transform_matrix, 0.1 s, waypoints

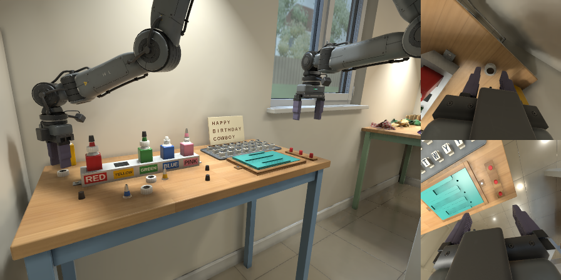R 219 -250 180, 0 0 -100, 0 -100 0, 94. L 287 628 44, 0 0 -100, 72 69 0, 45. Base. Camera -459 378 269, 93 -30 -22, -31 -95 2
right matrix: 1.000 0.000 0.000 0.219 0.000 -1.000 0.000 -0.250 0.000 0.000 -1.000 0.180; gripper: 0.094
left matrix: -0.689 0.724 -0.001 0.287 0.724 0.689 0.003 0.628 0.003 0.001 -1.000 0.044; gripper: 0.045
base: 0.000 0.000 0.000

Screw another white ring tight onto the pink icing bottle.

left matrix: -0.687 0.726 -0.001 0.290 0.726 0.687 0.004 0.626 0.004 0.002 -1.000 0.023
